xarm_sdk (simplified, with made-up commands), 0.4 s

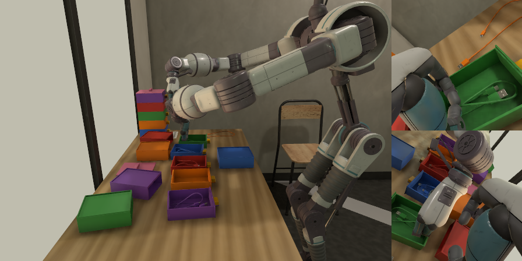R 744 -211 193, -1 0 -100, 10 100 0, 24, tips 24 27 133, 25 89 135, 9 54 93. L 694 -130 30, -1 0 -100, 2 100 0, 0, tips 24 -45 133, 28 -63 135, 9 -55 81. Base. Camera 589 1196 509, 3 -95 -31, -100 -3 -3
right.set_servo_cartesian([744.1, -210.7, 193.4, -180.0, -0.8, 174.5])
right.set_gripper_position(172)
right.move_thumb(23.9, 27.1, 133.3)
right.move_index(24.8, 89.2, 135.0)
right.move_middle(8.8, 54.0, 92.7)
left.set_servo_cartesian([694.2, -129.6, 30.1, -179.9, -0.4, 179.0])
left.set_gripper_position(0)
left.move_thumb(24.1, -44.6, 133.2)
left.move_index(28.4, -62.6, 135.2)
left.move_middle(8.9, -55.3, 80.7)
base.move(0.0, 0.0, 0.0)

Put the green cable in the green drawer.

right.set_gripper_position(175)
right.move_thumb(24.0, 26.5, 133.0)
right.move_index(24.5, 89.1, 134.8)
right.move_middle(8.8, 54.0, 92.9)
left.set_servo_cartesian([693.5, -129.7, 14.7, -179.9, -0.2, 179.1])
left.move_thumb(24.8, -48.1, 131.9)
left.move_index(28.4, -59.6, 133.4)
left.move_middle(8.9, -54.5, 81.5)
base.move(0.0, 0.2, 0.0)
